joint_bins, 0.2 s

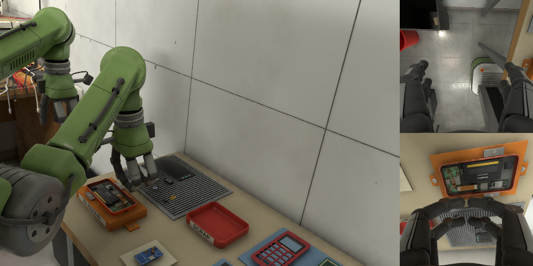R joints -32 -5 49 74 114 149 64, 460 13 794, 11 -3 -99, 11 99 -1, 3, tips 18 -9 131, 18 10 131, -18 10 131, -18 -10 131. L joints 17 -38 94 55 57 -144 131, 421 300 826, 0 0 -100, 0 -100 0, 126, tips 18 74 147, 18 -74 147, -18 -74 147, -18 74 147. Torso joints 613. Base. Camera 103 -520 1205, 65 65 -40, 73 -67 10

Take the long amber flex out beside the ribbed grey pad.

125 125 130 130 122 133 135 5 128 128 128 128 128 128 128 128 128 128 128 128 128 128 128 128 128 128 128 255 128 128 128 128 128 128 128 128 128 128 128 128 128 128 128 128
